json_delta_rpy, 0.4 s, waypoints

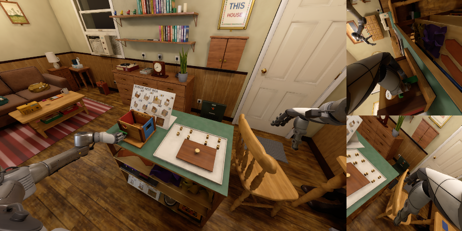R 535 -343 346, 0 0 -100, 100 0 0, 104, tips 9 -10 133, 25 112 135, 7 113 135, -11 113 131. L 633 486 56, 88 -25 -40, 25 97 -4, 6, tips 16 -33 134, 17 -62 136, 7 -48 70, -11 -46 62. Base. Head 11 37. Camera 140 18 676, 78 16 -61, 20 -98 0

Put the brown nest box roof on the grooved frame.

{"right": {"position": {"x": -0.2, "y": 0.0, "z": 0.1}, "rotation": {"roll": 0.0, "pitch": -0.1, "yaw": 0.0}}, "left": {"position": {"x": -26.4, "y": 7.0, "z": 12.4}, "grip": 0.20, "thumb": {"thumb_x": -1.1, "thumb_y": 7.3, "thumb_z": -0.4}, "index": {"index_x": -0.9, "index_y": -12.3, "index_z": -0.3}, "middle": {"middle_x": 0.0, "middle_y": -0.5, "middle_z": 5.6}, "ring": {"ring_x": 0.0, "ring_y": 1.6, "ring_z": 7.1}}, "base": {"forward": 0.0, "left": 0.1, "turn_left": 0.0}, "head": {"pan": -0.1, "tilt": 0.1}}
